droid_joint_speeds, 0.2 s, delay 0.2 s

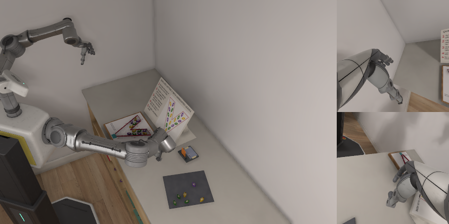R joints -34 94 3 102 136 -47 -97, 353 -591 83, 12 -4 -99, 35 94 0, 19, tips 16 26 122, 18 75 123, 7 47 80, -10 43 71. L joints 109 34 -70 72 -103 87 -119, 672 -54 492, 0 0 -100, -100 0 0, 104, tips 9 10 133, 25 -112 135, 6 -113 135, -11 -113 131. Torso joints 776. Base. Camera -747 -995 1547, 70 20 -68, 29 -96 1

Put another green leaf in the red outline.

[-0.17, -0.06, 0.08, -0.43, -0.06, -0.64, -0.81, 0.82, 0.000, 0.000, 0.000, 0.000, 0.000, 0.000, 0.000, 0.000, 0.000, 0.000, 0.000, 0.000, 0.01, 0.00, 0.00, -0.01, 0.01, 0.00, -0.01, 0.00, 0.000, 0.000, 0.000, 0.000, 0.000, 0.000, 0.000, 0.000, 0.000, 0.000, 0.000, 0.000, -0.006, 0.000, 0.000, 0.00]
